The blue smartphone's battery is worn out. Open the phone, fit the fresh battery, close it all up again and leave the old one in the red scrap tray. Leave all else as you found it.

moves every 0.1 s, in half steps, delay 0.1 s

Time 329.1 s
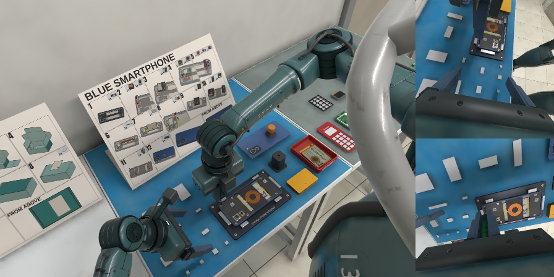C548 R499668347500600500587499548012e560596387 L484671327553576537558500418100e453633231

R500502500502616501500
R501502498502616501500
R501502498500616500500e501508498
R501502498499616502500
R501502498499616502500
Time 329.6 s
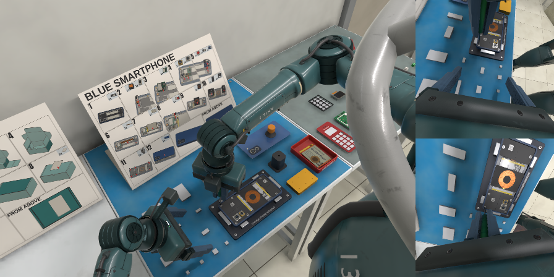C548 R499668347500600501585500448012e562599386 L484671327553576537558500418100e453632231

R501502498500616500500
R501502498500616500500
R501502498500614500500
R501502498500614500500
R500502500500616500500
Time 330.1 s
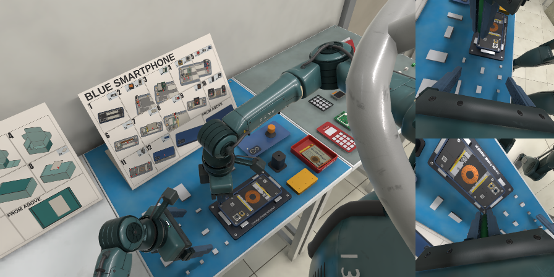C548 R500668347500600501498501400012e563603386 L484672327553576537558500418100e453632231

R500502500500616500500e503514497
R500502500500616500500
R500502500500614500500
R498502499500614500500
R497502500500616500500e501514496
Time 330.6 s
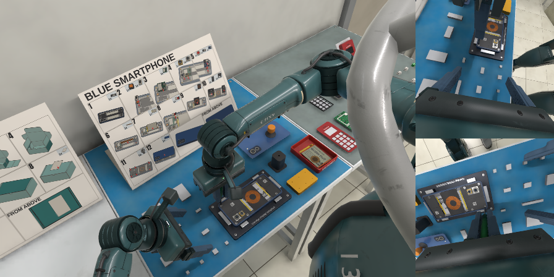C548 R500668346500600501413500452012e564608385 L484672327553576537558500418100e453632231

R497502500500616500500
R499502502499612502500
R499502502499596502500
R499502502500576500500
R500502500501544498500
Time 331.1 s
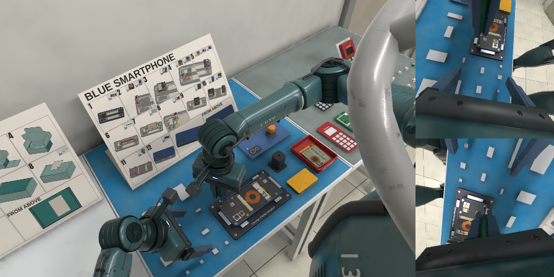C548 R499668347500600500412500547012e565612384 L484672327553576537558500418100e453632231

hold
hold
hold
R499496502
R499490502500492500500
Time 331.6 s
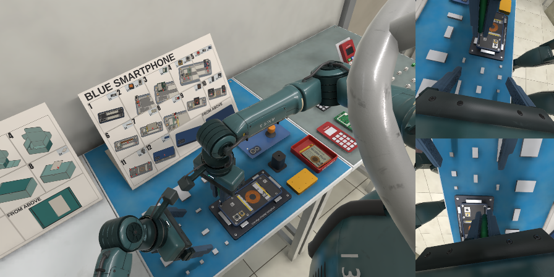C548 R499668347500600500423500563012e565613383 L484672327553576537558500418100e453632231

R499490502500452500500
R500494500500406500500
R501498498500384500500
R501500498500380500500e496476507
R500500500500380500500
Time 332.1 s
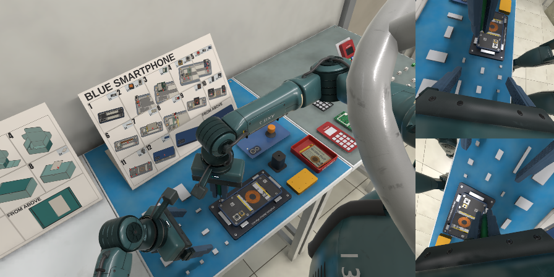C548 R499667347500600500401500513012e564610384 L484672327553576537558500418100e453632231

R500498500500380500500
R500500500500380500500
R500500500500380500500
R502500501500380500500
R500498503500380500500
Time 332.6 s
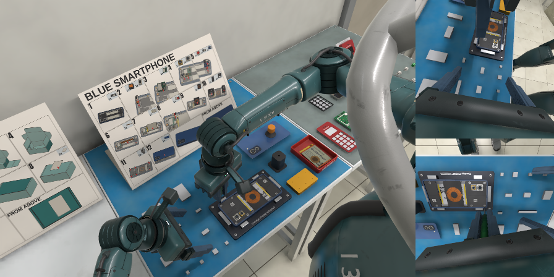C548 R499667346500600501452501412012e563604386 L484672327553576537558500418100e453632231

R502500501498380499500
R499500502498380499500e495478503
R500500500500380500500
R498498499500380500500
R500500500500380500500
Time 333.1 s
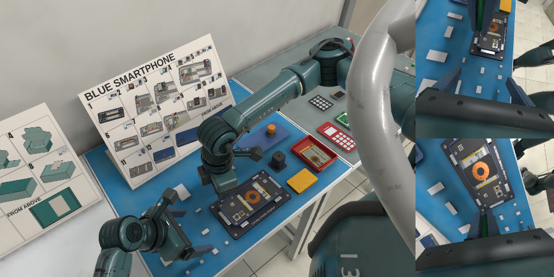C548 R499667347500600500546500411012e562600386 L484672327553576537558500418100e453632231

R499500502500380500500
R500500500500380500500
R500498500500380500500
R500500500500380500500
R500500500500380500500
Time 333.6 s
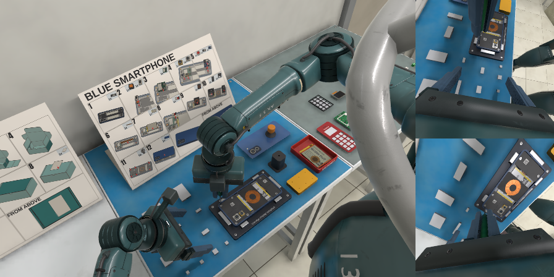C548 R499667347500600500600500500012e562598387 L484672327553576537558500418100e453632231

R498500499500380500500e493482499
R498500499501380498500
R498500499501380498500
R500502500501378498500
R500500500500380500500
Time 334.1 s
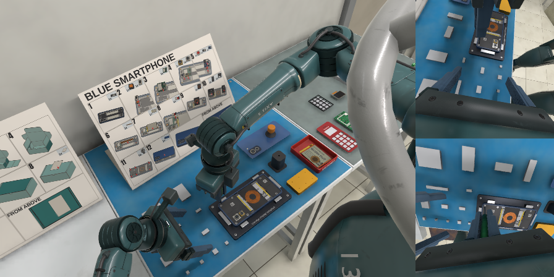C548 R499667347500600500546500589012e560594387 L484672327553576537558500418100e453632231

R500502500500388500500
R500506500500428500500
R500510500500472500500
R500508500
hold
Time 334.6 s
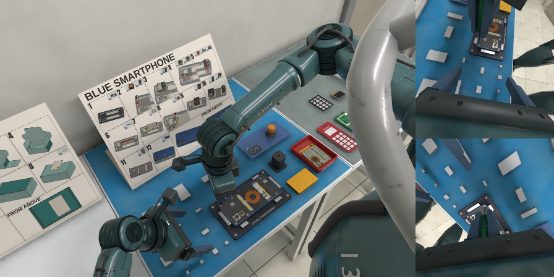C548 R499668347500600500472500596012e560593386 L484672327553576537558500418100e453632231

R500502500500500500500
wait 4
R500502500500550500500
R500502500500598500500
R502502501500622500500
R502502501499624502500e504506501
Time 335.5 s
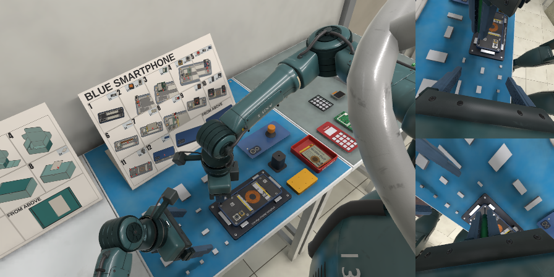C548 R499668347500600501516499599012e560595386 L484672327553576537558500418100e453632231

R502504501499624502500
R500504500498624499500
R500504500498622499500
R501504498500624500500
R503506500500624503500
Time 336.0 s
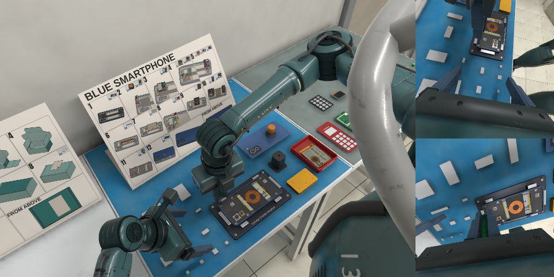C548 R499668347501600500596499529012e561598386 L484672327553576537558500418100e453632231

R501506498499624502500
R501506498499624502500
R501506498500624500500
R501508498499622502500e504514498
R501508498499624502500
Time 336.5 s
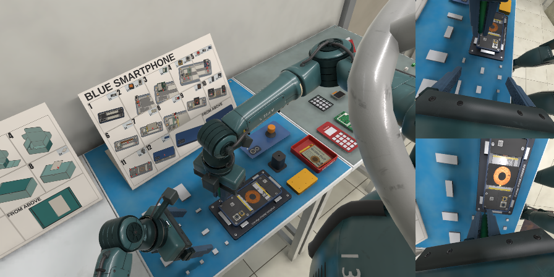C548 R500668347500600501568501427012e562602386 L484671327553576537558500418100e453632231

R498508499499624502500
R498508499500618500500
R498508499500592500500
R500508500499562502500
R499500502500484500500
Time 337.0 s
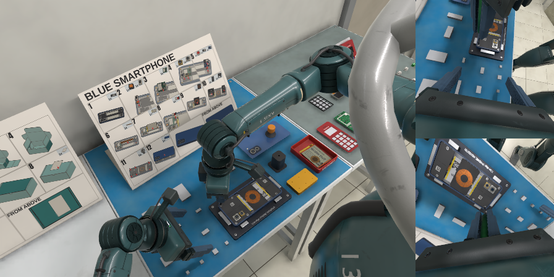C548 R500668347500600501484501401012e563605385 L484671327553576537558500418100e453632231

hold
hold
hold
hold
R500494500499500502500
R500488500499492502500
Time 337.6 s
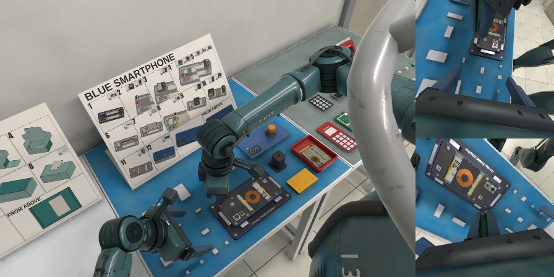C548 R500668347501600501491501400012e563605386 L484671327553576537558500418100e453632231

R503488497499454502500
R505492494500414500500
R508494491500392500500
R510494485500388500500
R514496480500386500500
